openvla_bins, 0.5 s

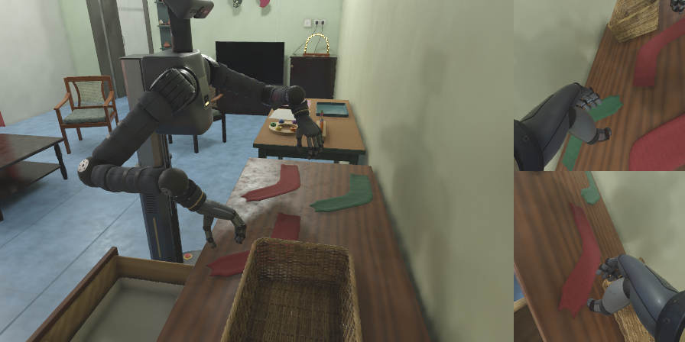R -88 193 898, 14 97 21, 93 -20 29, 52, tips 14 13 124, 21 81 125, 4 80 125, -12 81 122, -27 83 109. L 182 -68 1218, 0 91 41, -46 -37 81, 52, tips 15 -14 124, 21 -80 125, 4 -81 125, -12 -81 122, -27 -83 109. Base. Camera 1445, 0 -90 -43

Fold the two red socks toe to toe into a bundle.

119 139 128 127 128 129 138 128 128 128 128 128 128 128 128 128 128 128 128 128 128 128 116 160 99 125 194 158 138 128 128 128 128 128 128 128 128 128 128 128 128 128 128 128 128 128 128
